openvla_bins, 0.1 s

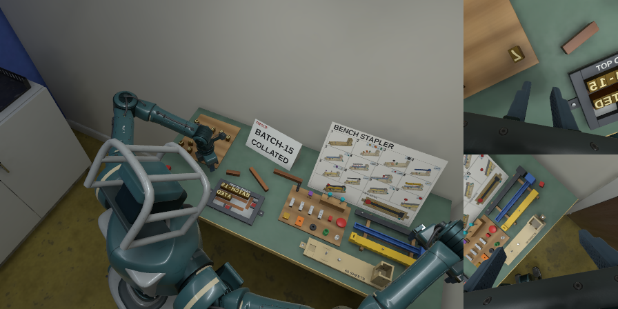R 507 262 827, 25 45 86, 48 71 -51, 110. L -91 47 1374, 8 56 83, 44 72 -53, 30. Base. Camera 1203, 1 -59 -81

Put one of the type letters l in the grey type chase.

128 128 128 128 128 128 255 116 112 139 126 106 101 70 128 128 128
